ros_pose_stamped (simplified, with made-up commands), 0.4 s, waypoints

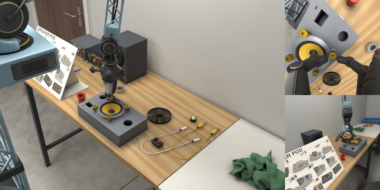R 500 95 113, -1 1 -100, 74 68 0, 23, tips 0 -25 158, 30 125 157, 0 22 160, -30 125 157. Base. Camera -168 -977 996, 51 64 -58, 78 -62 0
pose: {position: {x: 0.5001, y: 0.0948, z: 0.1130}, orientation: {x: -0.401, y: -0.916, z: -0.002, w: 0.005}}
gripper: {position: 0.0235}
thumb: {thumb_x: 0.0000, thumb_y: -0.0245, thumb_z: 0.1578}
index: {index_x: 0.0303, index_y: 0.1248, index_z: 0.1569}
middle: {middle_x: 0.0000, middle_y: 0.0223, middle_z: 0.1601}
ring: {ring_x: -0.0303, ring_y: 0.1246, ring_z: 0.1567}
base: {forward: 0.0000, left: 0.0000, turn_left: 0.000}

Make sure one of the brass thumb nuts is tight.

pose: {position: {x: 0.5023, y: 0.0955, z: 0.1014}, orientation: {x: -0.395, y: -0.919, z: -0.002, w: 0.006}}
gripper: {position: 0.0159}
thumb: {thumb_x: 0.0000, thumb_y: -0.0195, thumb_z: 0.1578}
index: {index_x: 0.0303, index_y: 0.1244, index_z: 0.1572}
middle: {middle_x: 0.0000, middle_y: 0.0173, middle_z: 0.1601}
ring: {ring_x: -0.0303, ring_y: 0.1247, ring_z: 0.1566}
